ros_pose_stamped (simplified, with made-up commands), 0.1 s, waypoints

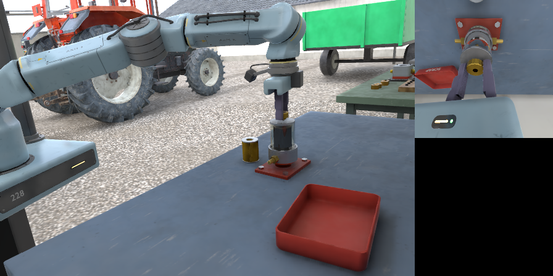R 704 303 141, -1 0 -100, 11 99 0, 28. Base. Camera 850 -453 324, -41 86 -30, 91 40 -9
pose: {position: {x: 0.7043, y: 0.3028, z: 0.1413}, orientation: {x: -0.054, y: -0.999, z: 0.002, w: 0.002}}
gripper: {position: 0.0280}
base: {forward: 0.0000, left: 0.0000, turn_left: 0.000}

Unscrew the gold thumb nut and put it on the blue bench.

pose: {position: {x: 0.6985, y: 0.3011, z: 0.1423}, orientation: {x: 0.168, y: -0.986, z: 0.002, w: 0.002}}
gripper: {position: 0.0000}
base: {forward: 0.0003, left: -0.0002, turn_left: 0.000}
